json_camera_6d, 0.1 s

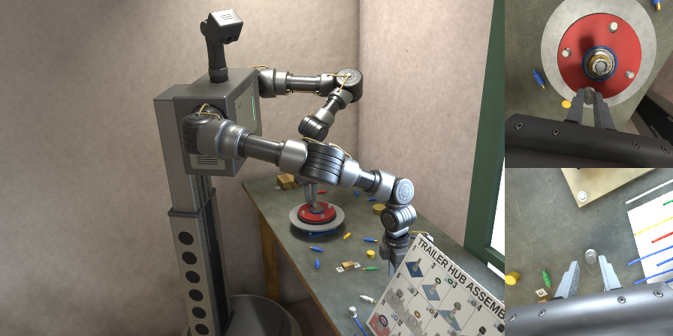R 422 323 1392, 9 90 43, 8 42 -90, 34. L 220 114 1771, 9 90 43, -93 23 -30, 17. Base. Camera 971, -9 -90 -43
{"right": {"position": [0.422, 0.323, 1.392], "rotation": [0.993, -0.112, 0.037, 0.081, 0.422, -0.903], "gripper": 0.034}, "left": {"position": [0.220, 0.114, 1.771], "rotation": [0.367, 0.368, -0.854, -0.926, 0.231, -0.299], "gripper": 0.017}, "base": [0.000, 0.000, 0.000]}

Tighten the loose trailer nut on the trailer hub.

{"right": {"position": [0.422, 0.322, 1.392], "rotation": [0.993, -0.113, 0.037, 0.081, 0.421, -0.903], "gripper": 0.034}, "left": {"position": [0.220, 0.114, 1.771], "rotation": [-0.157, 0.434, -0.887, -0.984, 0.010, 0.179], "gripper": 0.010}, "base": [0.000, 0.000, 0.000]}
